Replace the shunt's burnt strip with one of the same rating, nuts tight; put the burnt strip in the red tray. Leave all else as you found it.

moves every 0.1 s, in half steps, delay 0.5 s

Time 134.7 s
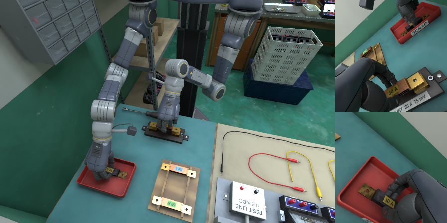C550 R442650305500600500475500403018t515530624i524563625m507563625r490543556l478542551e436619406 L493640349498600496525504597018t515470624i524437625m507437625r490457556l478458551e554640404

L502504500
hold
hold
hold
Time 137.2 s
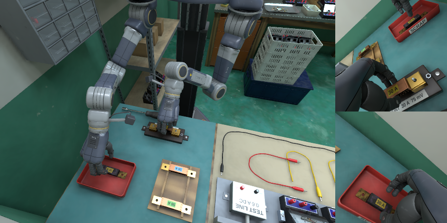C550 R444636308502600499474500403040t516519624i524574625m506574625r490540565l479539559e434616405 L493643349498600496525504597023t515473624i524434625m506434625r490457556l478458551e555641405

L565498480505500518500r500500502l500500502
L551498486503500514500r500500502
L528498495502500508500r500500502l501500502
Lr500500502
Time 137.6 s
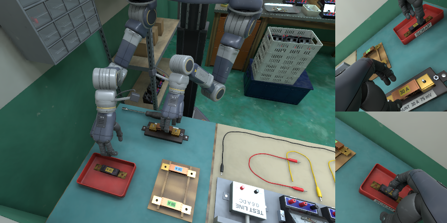C550 R452631322513599496474499403040t515519624i524574625m506574625r490540566l479539559e434623413 L498634348495600501525501597038t515480624i524427625m507427625r490460560l478460554e554639402

L502500500l501500501
hold
hold
hold
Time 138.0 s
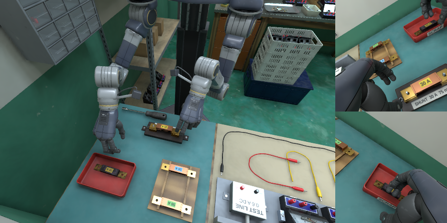C550 R453631323513599496474500403041t515519624i524574625m506574625r490540566l479539559e435624413 L511633344481598505525500597040t515481624i524426625m507426625r490460564l478461558e560642406

Lt500501501i500498501
Lt500508501i498491502m499510495
Lt500518501i496483501m498522480
Lt500526499i493475499m499528461
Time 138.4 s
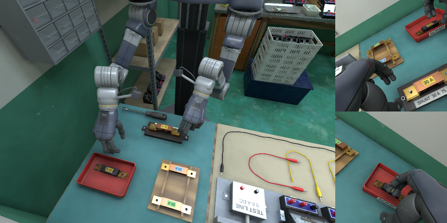C550 R453631323513599496474500403041t515519624i524574625m506574625r490540566l479539559e435624413 L512633343480598505525500597040t515481624i524426625m507426625r490460566l479461559e561642406

Lt500524497i495479497m501519457
Li495487497m501507472
hold
Lt500502500m500501496
hold
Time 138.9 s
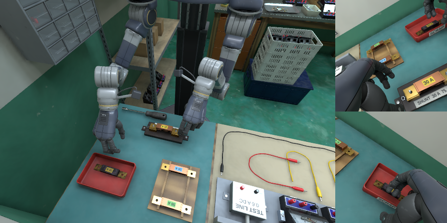C550 R453631323513599496474500403041t515519624i524574625m506574625r490540566l479539559e435624413 L512633343480598505525500597050t515493626i521413627m505443612r490460566l479461559e561642406

hold
Rt500497501i499505501m500496498
Rt500488502i497515502m499483488
Rt501478501i496525500m499471468
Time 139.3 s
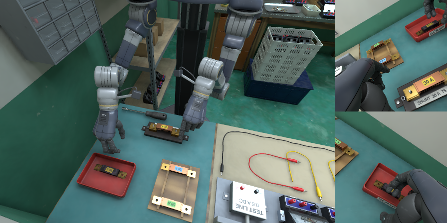C550 R453631323513599496474500403041t515519624i524574625m506574625r490540566l479539559e435624413 L512633343480598505525500597071t515512623i515396624m506456576r490460566l479461559e561642406

Rt501475498i495524498m500476459
Rt500481496i494516496m501488464
Rt500489497
Rm500500492
